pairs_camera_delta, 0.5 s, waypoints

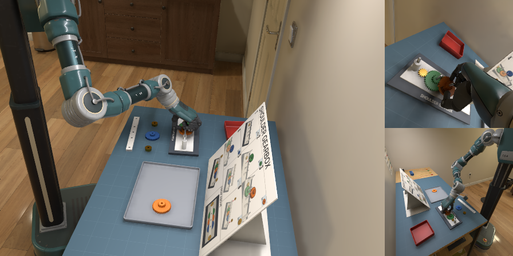R -26 12 1342, -7 82 57, 100 7 1, 18, tips 17 24 106, 17 70 107, 6 43 74, -10 40 66, -22 39 59. Base. Camera 801, 7 -82 -57

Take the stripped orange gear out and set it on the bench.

position x=+0 y=+1 z=+1 grip=-7 thumb thumb_x=+1 thumb_y=+5 thumb_z=+0 index index_x=+0 index_y=-4 index_z=+1 middle middle_x=+0 middle_y=+0 middle_z=-1 ring ring_x=+0 ring_y=+0 ring_z=+0 little little_x=+0 little_y=+0 little_z=-1
